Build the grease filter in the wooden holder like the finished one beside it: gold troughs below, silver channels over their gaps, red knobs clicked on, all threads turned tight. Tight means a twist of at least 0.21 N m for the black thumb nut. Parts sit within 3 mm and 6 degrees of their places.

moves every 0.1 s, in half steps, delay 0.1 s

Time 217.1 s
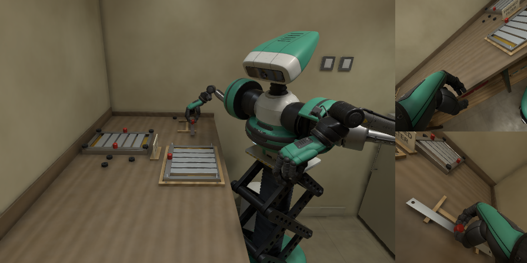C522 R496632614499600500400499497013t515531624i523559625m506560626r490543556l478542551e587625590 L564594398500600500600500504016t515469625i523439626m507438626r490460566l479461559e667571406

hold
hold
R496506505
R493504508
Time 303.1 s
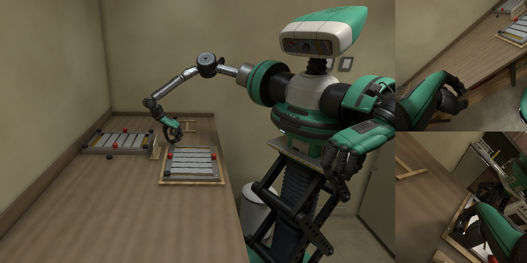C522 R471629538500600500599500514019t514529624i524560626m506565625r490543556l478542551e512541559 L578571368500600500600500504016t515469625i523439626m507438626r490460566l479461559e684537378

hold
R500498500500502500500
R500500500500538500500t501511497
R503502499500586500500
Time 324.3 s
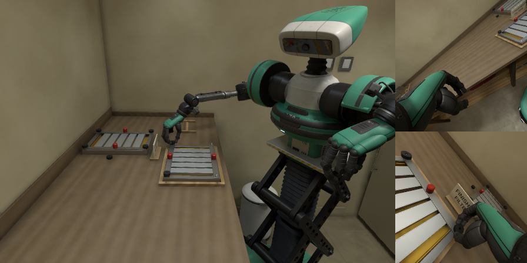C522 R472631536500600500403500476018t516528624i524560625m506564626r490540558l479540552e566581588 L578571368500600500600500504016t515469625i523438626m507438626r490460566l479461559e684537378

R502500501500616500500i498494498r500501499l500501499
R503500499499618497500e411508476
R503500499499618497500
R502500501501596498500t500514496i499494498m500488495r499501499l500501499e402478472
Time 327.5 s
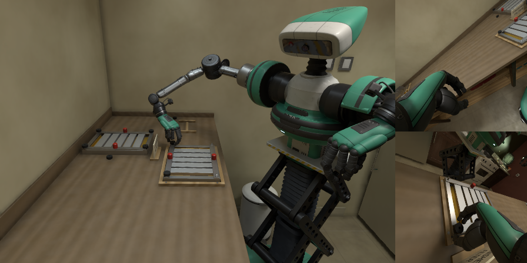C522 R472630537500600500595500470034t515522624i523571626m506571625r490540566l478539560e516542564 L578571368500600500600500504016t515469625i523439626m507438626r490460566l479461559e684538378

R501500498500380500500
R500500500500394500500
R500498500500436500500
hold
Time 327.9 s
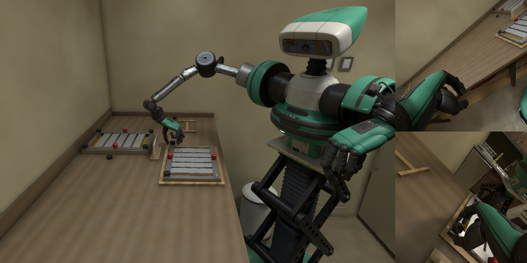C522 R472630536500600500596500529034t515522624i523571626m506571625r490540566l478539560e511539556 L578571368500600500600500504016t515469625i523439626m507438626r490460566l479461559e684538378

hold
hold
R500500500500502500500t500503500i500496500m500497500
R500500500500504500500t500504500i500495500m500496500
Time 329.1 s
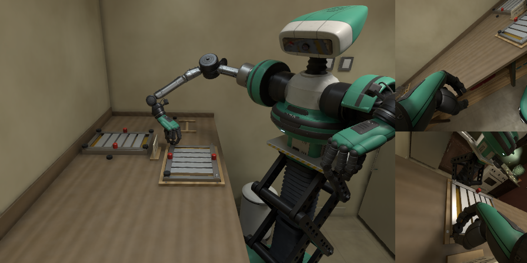C522 R472630537500600500579500439023t514526624i524565625m506563625r490540566l478539560e519544569 L578571368500600500600500504016t515469625i523438626m507438626r490460566l479461559e684537378

R500498500500602500500t502515496i499493498m500495497r500500497l501500497
R501500496498590499500t502518495i499491498m500491497
R501500496500590500500r500500497l501501497
R501498498500600500500t503517495m500494497r500500497l501501497
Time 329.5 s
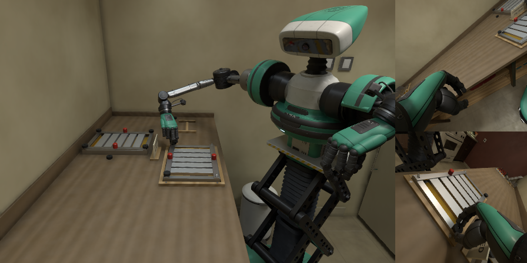C522 R472631536500600500523500403019t514528624i524562625m506562625r490540563l479539557e540567584 L578571369500600500600500504016t515469625i523439626m507438626r490460566l479461559e684537378

R500498500500610500500i499494498e607568526
R501498503500614500500r500500497l500500498
R502496501500612500500m499495498r500501497l500500498
R500496500500606500500e569500515
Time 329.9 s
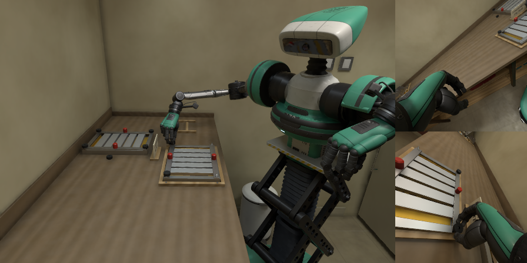C522 R472631537501600500447500415019t514528624i524563625m506563624r490540560l479540554e560578588 L578571368500600500600500504016t515469625i523439626m507438626r490460566l479461559e684537378

R501496498500600500500
R501498496502598501500r500501498l500501498
R501498496502598501500
R499498497500602500500
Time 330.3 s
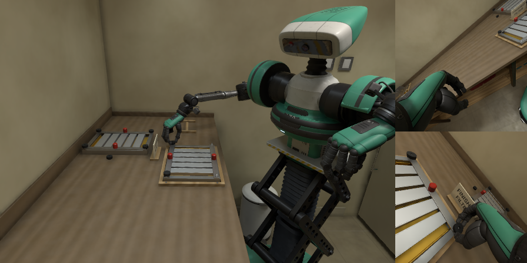C522 R472631537501600500404500471019t513529624i524563625m506563625r490541557l479540552e567579588 L578571369500600500600500504016t515469625i523439626m507438626r490460566l479461559e684537378

R499498497500608500500t505516495m500493497r499501499l500501499
R499498497503614499500
R499498497503614499500e407500476
R499500497501614498500
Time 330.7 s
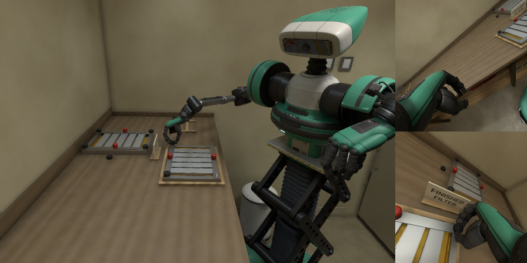C522 R472631536500600498412501547019t514529624i524564625m506563625r490542556l478541551e556584584 L578571369500600500600500504016t515469625i523439626m507438626r490460566l479461559e684537378

R501500498503612497500e385478465
R501498503505582498500e410472473
R501496504505540498500t504515496i498491497r500501499
hold
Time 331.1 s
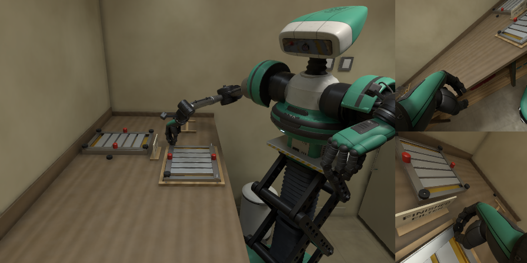C522 R472631536499600499451500587019t514529624i524564625m506563624r490542556l478541551e540581579 L578571368500600500600500504016t515469625i523439626m507438626r490460566l479461559e684537378

hold
R501498504503496499500t503514496i499492498m500494498
R501498504t501507498i499497499m500497499
R499498502500494500500t499500500i500501500m500501500
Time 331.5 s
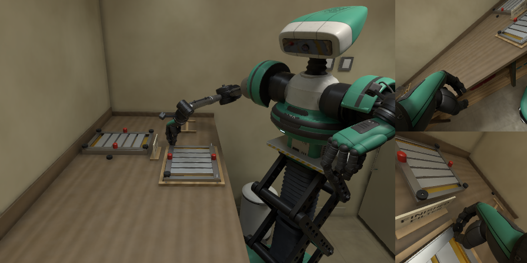C522 R472631536500600500450500587020t515529624i524564625m506562625r490543556l478541551e540581579 L578571368500600500600500504016t515469625i523439626m507438626r490460566l479461559e684537378

R498498499500488500500t499499500i500501500m500502500
R499498497500454500500t499499500i500502500m500503500e538504517
R499500496500416500500t500499500i500502500m500503500
R501500498500394500500t500497500i500504500m500504500
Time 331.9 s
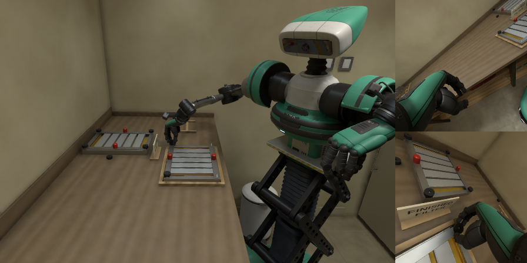C522 R471631535501600499420501559025t514527624i524567625m506567625r490543556l478541551e548581583 L578571368500600500600500504016t515469625i523439626m507438626r490460566l479461559e684537378

R502498501501388503500t500496500i500504500m500505500r500498504l501498502
R501498503501386503500m500505500r500499504l501498505
R501500503501386503500i500502500m500503500r500498507l500499504e561476521
R499500502499392502500t501499500l500499503
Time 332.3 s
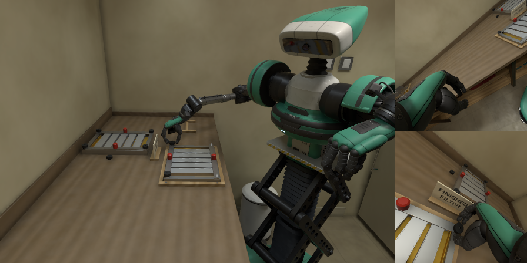C522 R472631535501600500400501493033t514523624i524570625m506572625r490541560l479540554e564580588 L578571368500600500600500504016t515469625i523439626m507438626r490460566l479461559e684537378

R497500501499398502500r500500504l500500505
R498498499499402502500r500500502
R498498499499404502500r500500502e472504495
R498500499498402499500l501500501
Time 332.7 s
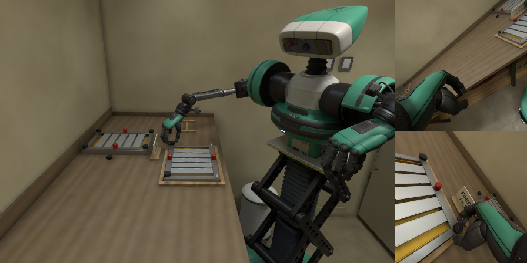C522 R471630536500600501429500430033t515523624i524571625m506572625r490541564l478539559e563575589 L578571368500600500600500504016t515469625i523439626m507438626r490460566l479461559e684537378

R501502498498396499500r500500502
R501500498500388500500
R501500498500386500500
R499500497500386500500e386414469
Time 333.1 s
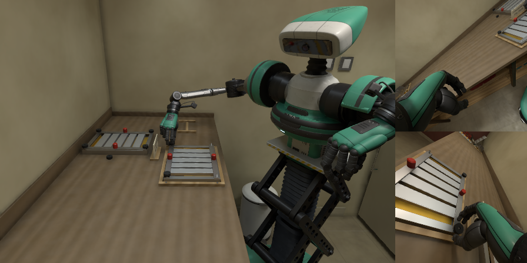C522 R471631535500600500508500400033t515523624i524571625m506572625r490541566l479539559e546571586 L578571368500600500600500504016t515469625i523439626m507438626r490460566l479461559e684537378

R501500498500392500500
R501498503502398501500e381358434
R499498504502396501500e391382410
R501502498500390500500
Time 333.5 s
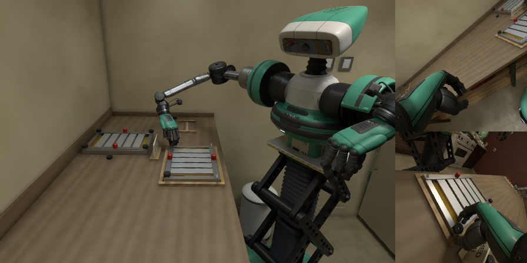C522 R471630536499600501567501425033t515523624i524571625m506572625r490541566l479539559e523546573 L578571368500600500600500504016t515469625i523439626m507438626r490460566l479461559e684537378

R502504494498386499500
R501500496500386500500
R501500498500386500500e463472434
R501500498500392500500
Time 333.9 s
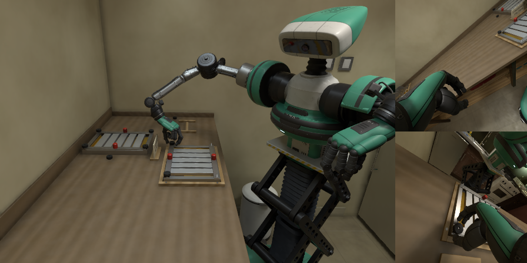C522 R471631535500600500600500497033t515523624i524571625m506572625r490541566l479539559e512540557 L578571368500600500600500504016t515469625i523439626m507438626r490460566l479461559e684538378

R500498500500428500500
R500498500500470500500
hold
hold
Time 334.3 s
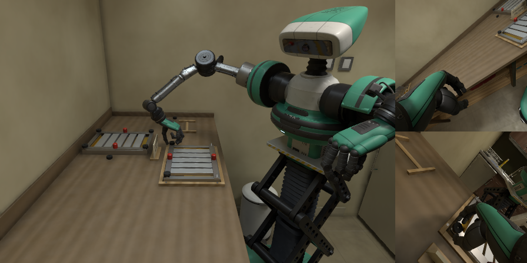C522 R471631535500600500596500529033t515523624i524571625m506572625r490541566l479539559e510538554 L578571368500600500600500504016t515469625i523439626m507438626r490460566l479461559e684538378

hold
R500500500500502500500t500501500i500499500m500499500
R500500500500504500500t500504500i500496500m500496500
R500498500500506500500
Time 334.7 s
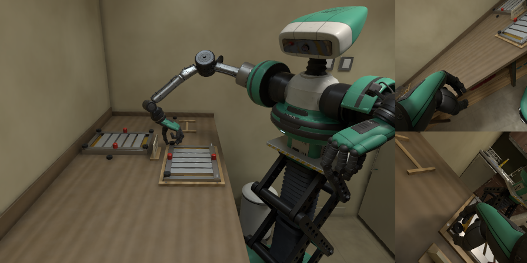C522 R471631535500600500596500528031t515524624i524570625m506571625r490541566l479539559e510538554 L578571368500600500600500504016t515469625i523439626m507438626r490460566l479461559e684538378

R502498501500514500500t500504500i500496500m500496500
R502500501500552500500t500503500i500496500m500496500
R500500500500594500500t500499500i500496500m500496500
R499500502500616500500i500496500m500496500e527516550
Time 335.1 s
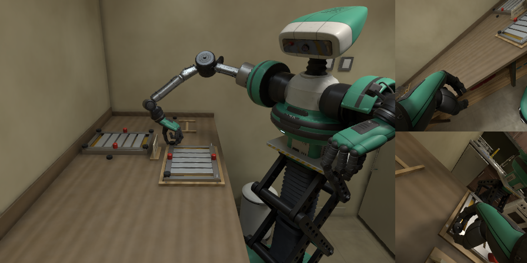C522 R471631535500600500600500494024t515526624i524565625m506565625r490541566l479539559e512540558 L578571368500600500600500504016t515469625i523439626m507438626r490460566l479461559e684538378

R499498502500618500500i500496500m500496500
R499498502498608499500i500501500m501496500
R499498502498594499500i499500500m500501500
R499496504500584500500t500507499i499497499m500498499r500500499
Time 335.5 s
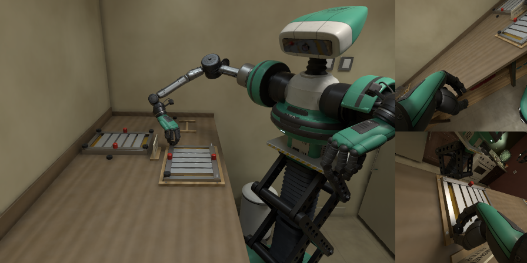C522 R471631536500600500567500426024t515525624i524564625m507564626r490541566l479539559e522545572 L578571368500600500600500504016t515469625i523439626m507438626r490460566l479461559e684537378

R499498497500574500500t501513497i499493498m499494497r500500497l500500497e588612575
R499502496498568499500t501517495i499490497m500491496
R500500500498568499500t502517495i499493498r500500497l501500497
R500498500500580500500t502518495i499493498m500495498r500500497l501501498
